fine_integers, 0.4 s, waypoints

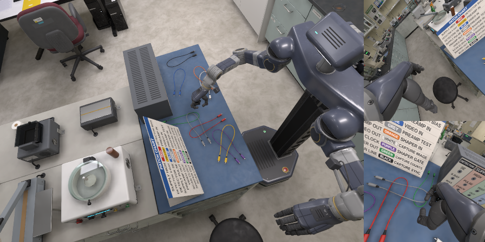R 489 -225 932, -1 26 -97, 100 1 -1, 12, tips 18 28 107, 17 66 108, 6 43 75, -10 40 66, -21 39 60. L 377 433 1260, 0 0 -100, -100 0 0, 96, tips 15 12 123, 21 -106 124, 4 -106 125, -13 -107 122, -28 -104 102. Base. Camera 646 393 1994, -2 -47 -88, -95 27 -12
48886,-22466,93166,-20705,-20832,-2676,1151,1757,2799,10666,1741,6568,10780,606,4331,7452,-999,4011,6623,-2150,3879,5956,37682,43256,126026,22197,-22203,-15,9600,1503,1203,12307,2109,-10569,12422,400,-10623,12529,-1252,-10690,12154,-2811,-10439,10221,0,0,0

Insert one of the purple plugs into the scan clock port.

49555,-21906,85652,-20844,-20772,-2717,1158,1764,2751,10599,1791,6568,10781,601,4328,7457,-1008,3953,6636,-2122,3870,5950,37665,43257,126011,22201,-22205,-18,9600,1503,1203,12307,2109,-10569,12422,400,-10623,12529,-1251,-10690,12154,-2811,-10439,10221,-12,-12,-1
